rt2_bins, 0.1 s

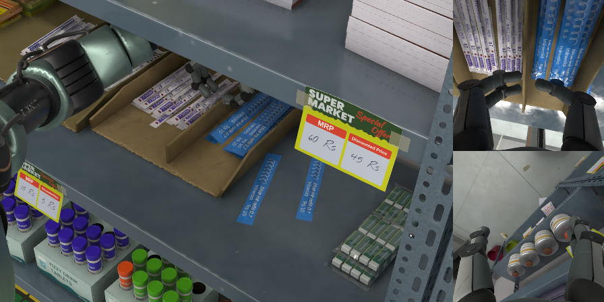R 657 -237 40, 0 0 -100, 0 100 0, 126, tips 0 -75 146, 12 74 147, -12 74 147. L 410 680 71, -14 7 -99, 72 -68 -15, 19, tips 0 18 130, 12 -17 131, -12 -17 131. Camera 260 -337 840, 12 75 -65, 99 -14 2

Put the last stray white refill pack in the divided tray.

0 128 128 128 128 128 128 0 128 128 128 128 128 128 128 128 128 133 109 126 130 126 128 217 128 128 128 128 128 128 128 128 128
